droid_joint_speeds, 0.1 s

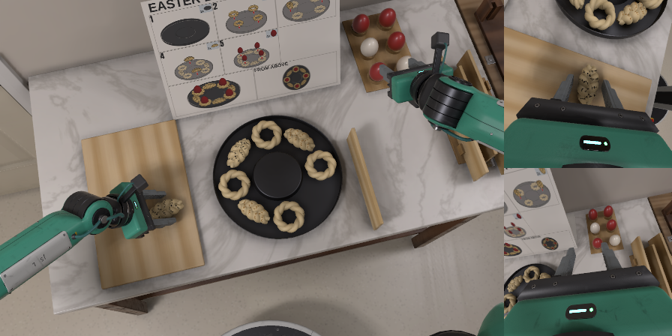R joints 66 89 -85 112 -141 40 63, 579 -552 209, 72 -15 -68, -20 -98 -1, 52. L joints 76 28 -112 88 -73 31 -48, 567 6 33, -2 -60 -80, -100 4 0, 56. Torso joints 719. Base. Camera 227 -62 1149, 29 -13 -95, -43 -90 -1

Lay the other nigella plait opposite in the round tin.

[0.00, 0.00, 0.00, 0.00, 0.00, 0.00, 0.00, 0.53, 0.00, 0.00, 0.00, 0.00, 0.00, 0.00, 0.00, 0.65, 0.000, 0.000, 0.000, 0.00]
